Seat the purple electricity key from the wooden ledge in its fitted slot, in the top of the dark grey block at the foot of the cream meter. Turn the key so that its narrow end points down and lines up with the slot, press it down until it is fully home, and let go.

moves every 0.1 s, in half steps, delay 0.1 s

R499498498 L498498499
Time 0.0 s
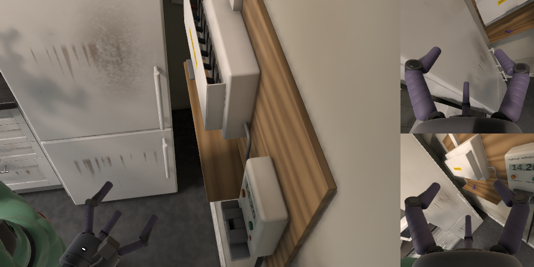C554 R469663331544507590590495457102e394608327 L332660464588507547546511412102e309609369

R504506501498500509500
R516520504498498523500
R527544513494498547500
R536570523491498571500
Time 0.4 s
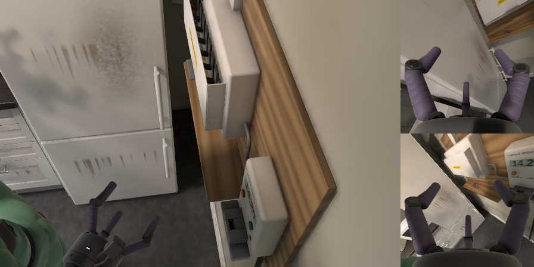C554 R471665332542511590590502457102e394607327 L332660464588507547546511412102e309609369

R532598539482502586500
R522622556474506592494
R508636575466510586500
R498644590461514577494
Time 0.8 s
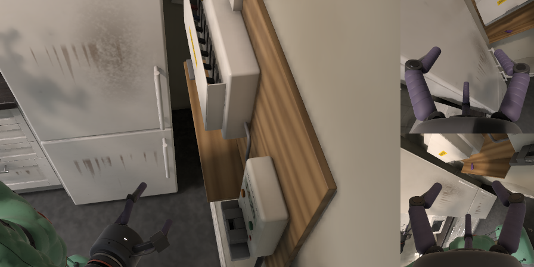C554 R476682339531537587581538455096e394607319 L332660464588507547546511412102e309609369

R491642602459518561500
R489636611457522547494
R492628621459522532500
R500618627462524521495
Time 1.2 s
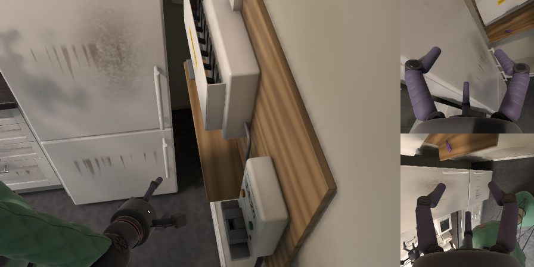C554 R475705356520565573560551438086e395609308 L332660464588507547546511412102e309609369

R508610635468524511500
R517598643473524501495
R524588649479524493500
R530578656484524488496
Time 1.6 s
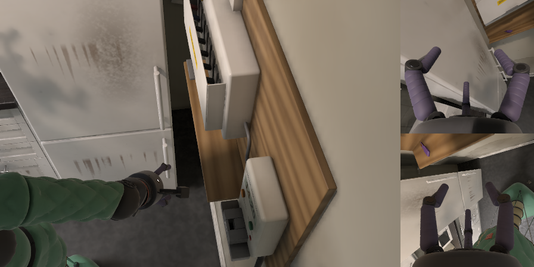C554 R478725381525579556547541422077e417614307 L332660464588507547546511412102e309609369

R533568659489522484500
R536558662495520481496e585568622
R541548663500520479500e564576626
R544538666506518478500e553578631
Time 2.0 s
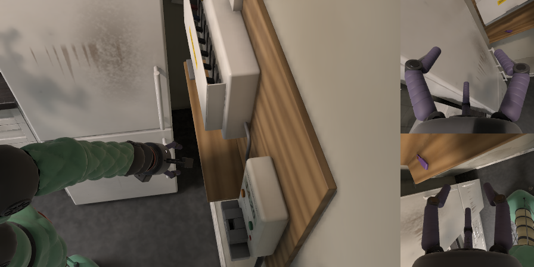C554 R484735404536579549541533415069e430621320 L332660464588507547546511412102e309609369

R545530670512516476500e542580631
R543524673517516472500e530588633
R542518673522514473500e524590630
R540510674526512472500
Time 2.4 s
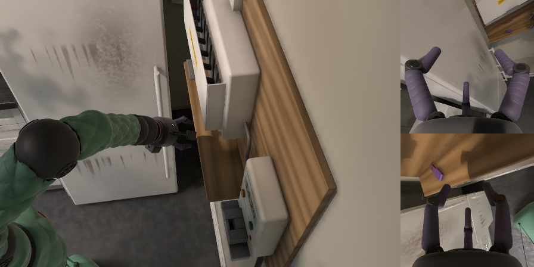C554 R492741432551571549537533413069e439633342 L332661464588507547546511412102e309609369

R536506660527508476500
R536506639525506479500
R536510602520504484500
R535514565
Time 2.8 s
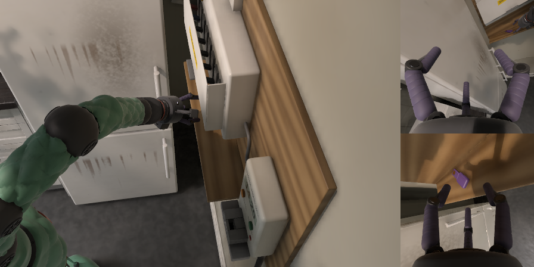C554 R498743457562557554537540416069e441647361 L332661464588507547546511412102e309609369

R530512533
hold
hold
hold
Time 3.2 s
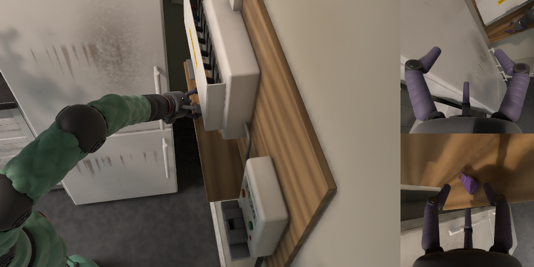C554 R502745464564553556538542417069e443654367 L332660464588507547546511412102e309609369

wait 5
R499496496
R498494494
hold
hold
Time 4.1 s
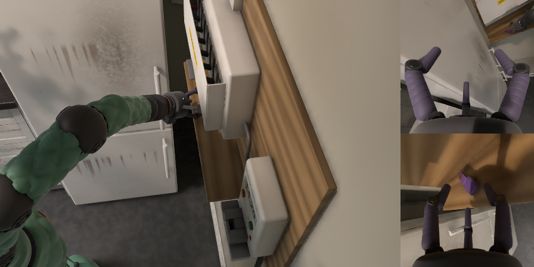C554 R502745463564553556538542418069e443654367 L332661464588507547546511412102e309609369

hold
hold
R513502509500498500492
R526508520500496500486
R537512527
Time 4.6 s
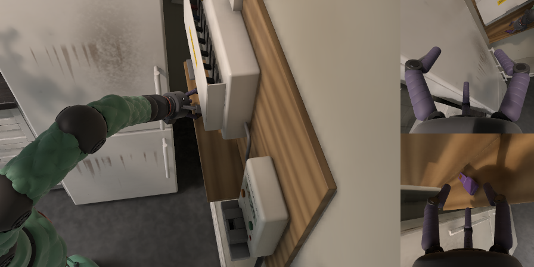C554 R503745463563553556538542418069e443655367 L332660464588507547546511412102e309609369

R539512529500496500483
R534512524
R526508518
R513506511
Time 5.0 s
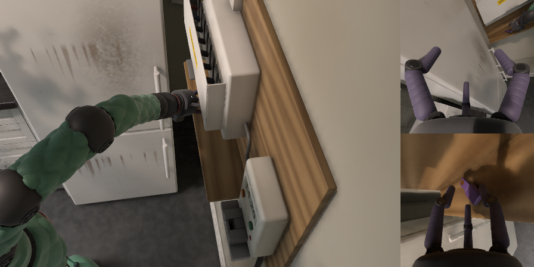C554 R510748469562553558540542418052e447660371 L332661464588507547546511412102e309609369

hold
hold
R499496498500500500460
R499496498500500500460
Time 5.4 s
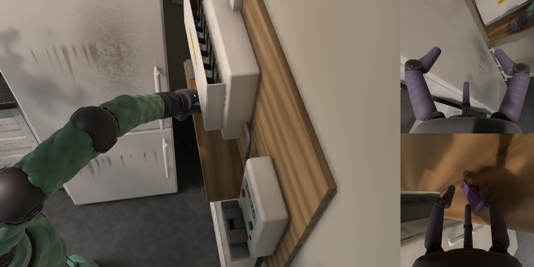C554 R511749470562553558540542418052e447661372 L332660464588507547546511412102e309609369

R499496498500500500460
hold
R499496498502500499460
R499496498502500499460
hold
